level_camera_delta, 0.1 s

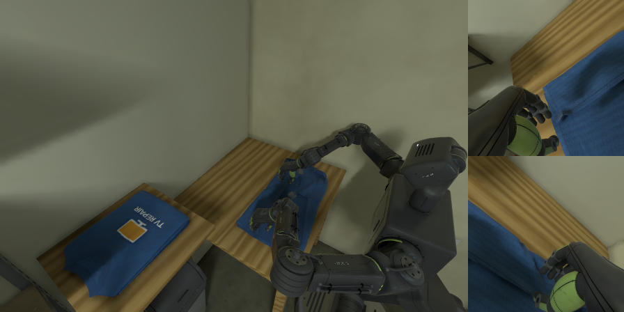R 262 855 898, 0 100 1, -83 -1 56, 28, tips 15 25 124, 21 69 125, 4 69 125, -12 68 122, -28 71 109. L 108 861 610, 3 100 -2, 83 -4 -56, 28, tips 15 -25 124, 21 -69 125, 4 -68 125, -13 -69 122, -28 -70 109. Base. Camera 1745, -1 60 80, 100 2 0

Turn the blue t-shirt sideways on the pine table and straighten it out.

R499500500500500500499t500499500i500500499m500500499r500501500l500500500 L499501500500500500499t500500500i500500499m500500500r500501500l500500500 B498500500
